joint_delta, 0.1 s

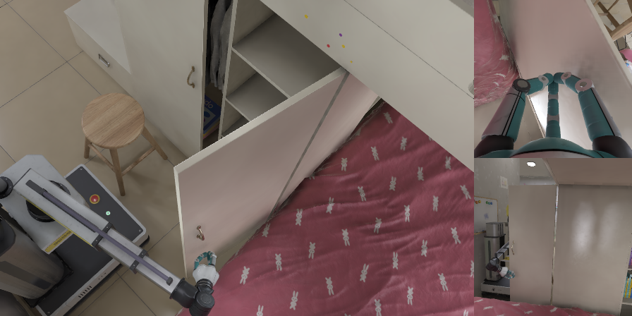R joints 79 132 133 50 -111 -137, 340 -572 618, 63 49 -60, 10 72 69, 1, tips 0 -8 147, 8 5 147, -6 4 147. Torso joints 285. Camera 64 -782 2356, 34 22 -91, 69 -72 9

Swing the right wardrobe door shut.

R497501501517497510499t500503499i496498498m504497498
